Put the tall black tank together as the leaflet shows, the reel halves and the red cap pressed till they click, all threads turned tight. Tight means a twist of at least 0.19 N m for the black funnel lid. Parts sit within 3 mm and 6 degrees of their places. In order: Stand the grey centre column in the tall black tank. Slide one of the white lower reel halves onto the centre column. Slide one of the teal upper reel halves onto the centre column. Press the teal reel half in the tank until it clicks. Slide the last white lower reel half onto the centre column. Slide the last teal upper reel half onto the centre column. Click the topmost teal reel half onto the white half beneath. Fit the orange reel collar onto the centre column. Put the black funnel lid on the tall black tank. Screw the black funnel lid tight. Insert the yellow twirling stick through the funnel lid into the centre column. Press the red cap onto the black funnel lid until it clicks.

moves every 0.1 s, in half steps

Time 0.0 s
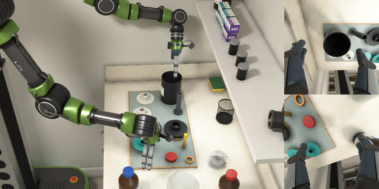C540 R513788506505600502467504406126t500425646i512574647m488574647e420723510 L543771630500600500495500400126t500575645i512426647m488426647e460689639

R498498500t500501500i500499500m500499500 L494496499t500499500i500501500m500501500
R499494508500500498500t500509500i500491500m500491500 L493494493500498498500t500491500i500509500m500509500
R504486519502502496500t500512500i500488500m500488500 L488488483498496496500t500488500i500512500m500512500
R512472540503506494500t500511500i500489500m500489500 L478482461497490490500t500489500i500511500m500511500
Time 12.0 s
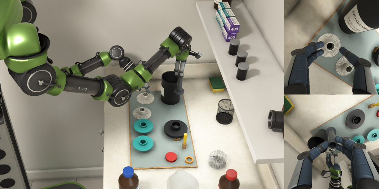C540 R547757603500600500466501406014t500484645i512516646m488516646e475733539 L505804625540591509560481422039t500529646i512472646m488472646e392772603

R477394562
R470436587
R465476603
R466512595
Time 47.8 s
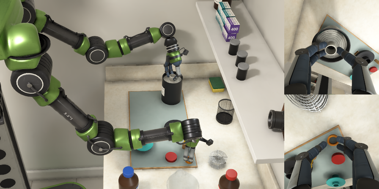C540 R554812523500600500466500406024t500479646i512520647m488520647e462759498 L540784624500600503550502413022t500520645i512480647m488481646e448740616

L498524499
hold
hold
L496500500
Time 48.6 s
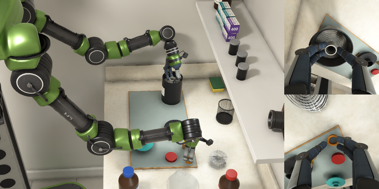C540 R554812523500600500466500406024t500479646i512520647m488520647e462759498 L540787624501600503550502413023t500520645i512480647m488481646e447740616

Lt500501500i500499500m500498500
L498494499t500502500i500498500m500498500
L498482499
L496466498
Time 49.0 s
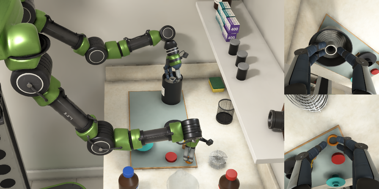C540 R554812523500600500466500406024t500479646i512520647m488520647e462759498 L540786624501600503550502413027t500522645i512478647m488478646e447740616

L495446496
L490434489499500497500m500499500
L480442466498500495500t500501500i500499500
L468460441495500491500
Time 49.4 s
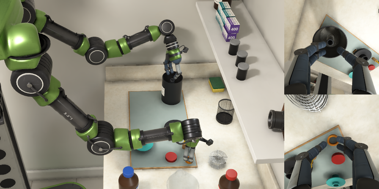C540 R554812523500600500466500406024t500479646i512520647m488520647e462759498 L540779623502600503550501414028t500523645i512478647m488478647e447741615

L453482412494500490500t500501500m500499500
L444498394491500487500t500501500
L438514382492500485500
L437528380490500484500
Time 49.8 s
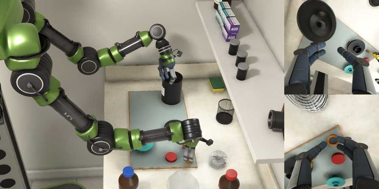C540 R554812523500600500466500406024t500479646i512520647m488520647e462759498 L532776606509600499550494414030t500524645i512477647m488477647e437751608

L439538381490500484500
L440544383490500484500
L439546385492500485500
L439548385492500485500
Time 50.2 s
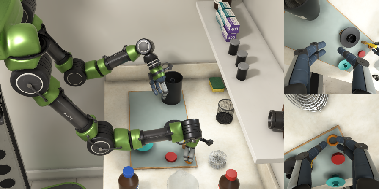C540 R554812523500600500466500406024t500479646i512520647m488520647e462759498 L523783587518598494549485414030t500524645i512477647m488477647e423761601

L439548385491502482500
L440548383491502482500
L439548385490500484500
L439548385490500484500
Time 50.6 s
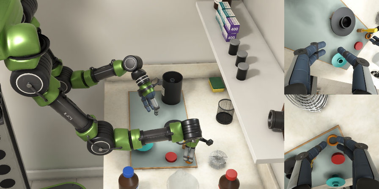C540 R554812523500600500466500406024t500479646i512520647m488520647e462759498 L513791567527596489547477415030t500524645i512477647m488477647e408768596

L439548385490500484500
L442548389490500484500
L449540403492500485500
L457534422494500488500
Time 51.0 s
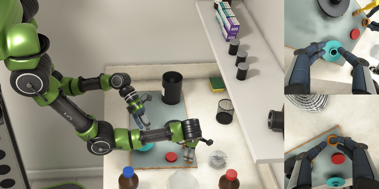C540 R554812522500600500466500406024t500479646i512520647m488520647e462759498 L505798549535592484545469416030t500524645i512477647m488477647e395771594

L471522449495502491500
L481512469
hold
L494502495
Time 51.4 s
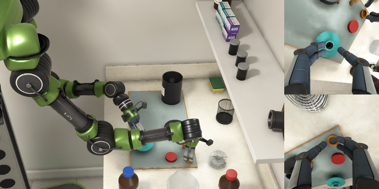C540 R554812523500600500466500406024t500479646i512520647m488520647e462759498 L501801542538591483543466417030t500524645i512477647m488477647e391772594

L496500498
L496500498
hold
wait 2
L500500500502500505500t500504500i500496499m500496500
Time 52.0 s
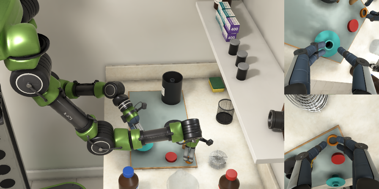C540 R554812523500600500466500406024t500479646i512520647m488520647e462759498 L501802542538591482543466417030t500524645i512477647m488477647e391772594

L500502500505500509500t500507500i500494499m500494500
L504504497508500519500t500506500i500494500m500494500
L506508496513500528500
L507512494516500536500
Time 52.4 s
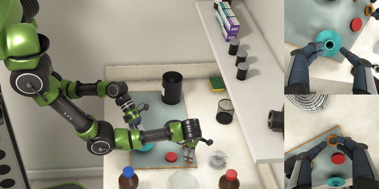C540 R554812523500600500466500406024t500479646i512520647m488520647e462759498 L501802541532593485545471416041t500530645i512471646m488471647e396771592

L508514497517500539500
L508514497517498539500
L506516496518498537500
L504518497515500529500
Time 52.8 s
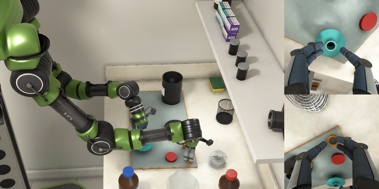C540 R554812522500600500466500406024t500479646i512520647m488520647e462759498 L503806541509600495550492414043t500531645i512470647m488470647e409767587

L501520498510500520500
L500520500
L497516501
L499510502
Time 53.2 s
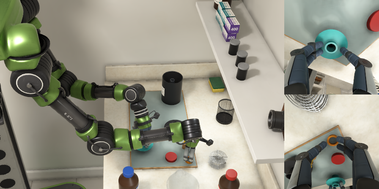C540 R554812522500600500466500406024t500479646i512520647m488520647e462759498 L503809541500600500550500414043t500531645i512470647m488470647e413765585

hold
hold
hold
Lt500496500i500504500m500504500
Lt500495500i500505500m500505500
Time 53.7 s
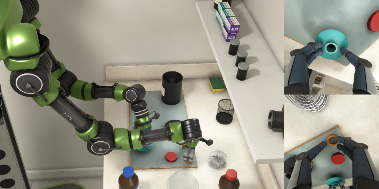C540 R554812522500600500466500406024t500479646i512520647m488520647e462759498 L503809540500600500550500414042t500530645i512470647m488471647e414765585

hold
Lt500495500i500505500m500505500
L496502503t500495500i500505500m500505500
Li500505500m500505500
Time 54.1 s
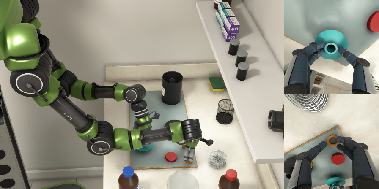C540 R554812522500600500466500406024t500479646i512520647m488520647e462759498 L503809541500600500550500414031t500524645i512475647m488477647e414765585

Lt500495500i500505500m500505500
Lt500500501i500505500m500501500
Lt500498499i500501499m500501499
L497500501t500495498i500504499m500504499
L497486501t500491497i500506498m500506498
L498466504m500507498
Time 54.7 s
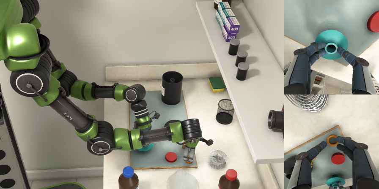C540 R554812522500600500466500406024t500479646i512520647m488520647e462759498 L503809541500600500550500414027t500522645i512478647m488479646e414765585

L506446520i500507498
L515434543
L528428573
L539426596
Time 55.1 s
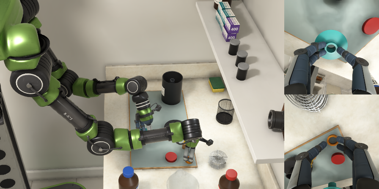C540 R554812522500600500466500406024t500479646i512520647m488520647e462759498 L505800546500600500550500414026t500522645i512478646m488479646e416764586

L546424613
L547426620
L547426622
L547426622
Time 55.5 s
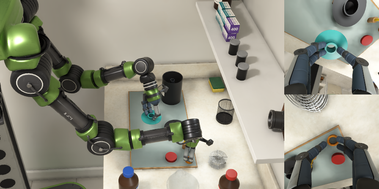C540 R554812523500600500466500406024t500479646i512520647m488520647e462759498 L513788564500600500550500414026t500522645i512478646m488479646e424761592

L548426622
L548426622
L548426622
L548428622
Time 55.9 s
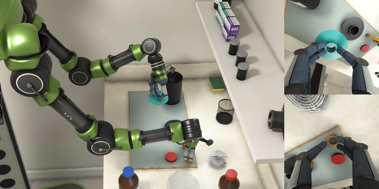C540 R554812522500600500466500406024t500479646i512520647m488520647e462759498 L522776584500600500550500414026t500522645i512478646m488479646e433755599

L548432624
L548442627
L549462630
L550486628
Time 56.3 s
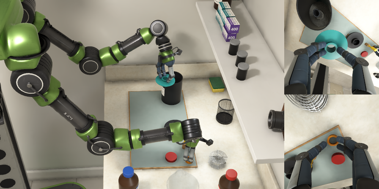C540 R554812523500600500466500406024t500479646i512520647m488520647e462759498 L530767605500600500550500414026t500522645i512478646m488479646e443746608

L546508614
L537520595
L523520564
L513514539
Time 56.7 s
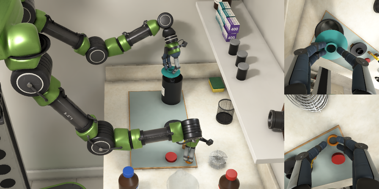C540 R554812523500600500466500406024t500479646i512520647m488520647e462759498 L537769621499600500550500414026t500522645i512478646m488479646e448739616

L505506518
L501502507
hold
hold
L497500501
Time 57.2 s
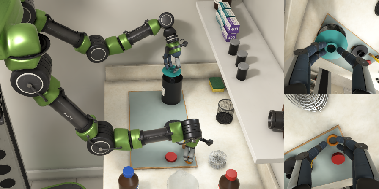C540 R554812523500600500466500406024t500479646i512520647m488520647e462759498 L538770623500600500550500414026t500522645i512478646m488479646e449738617

hold
L496500500
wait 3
R495506497t500496500i500504500m500504500 L504510502
R493514497t500489500i500511500m500511500 L509522504
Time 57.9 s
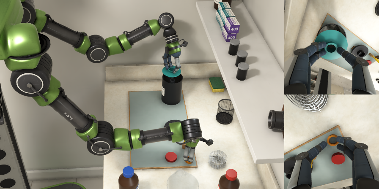C540 R554812523500600500466500406025t500478646i512520647m488521647e462759498 L538771623500600500550500414026t500522645i512478646m488479646e449738617

R493522497 L509538504
R495524497 L505548503
R496520498 L499554502
R496512498 L497556501
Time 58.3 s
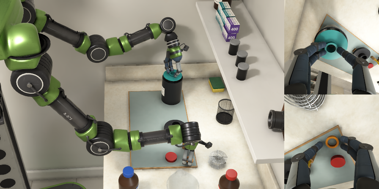C540 R554816522500600500466500406045t500468646i512530647m488531647e461760498 L540778624500600500550500414026t500522645i512478646m488479646e449738617

R498506499 L496550500
L498544499
R498504499500500500500 L498528499
hold
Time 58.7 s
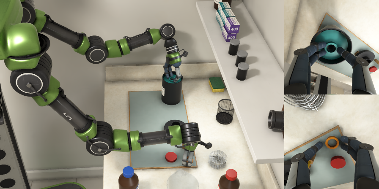C540 R554816522500600500466500406046t500468646i512531647m488531647e461759498 L540785624500600500551500414026t500522645i512478646m488479646e448739617

L498504499
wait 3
Lt500496499i500503499m500503499
Rt500499500 L498496499t500501500i500501500m500501500
L498494499t500502500i500498500m500498500
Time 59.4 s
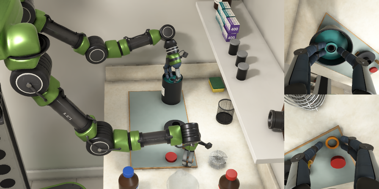C540 R554816522500600500466500406046t500468646i512531647m488531646e461759498 L540786624500600500550500414027t500523645i512478646m488479646e448740617

Lt500502500i500498500m500498500
Li500498500m500498500
Lm500498500
Lt500501500
hold
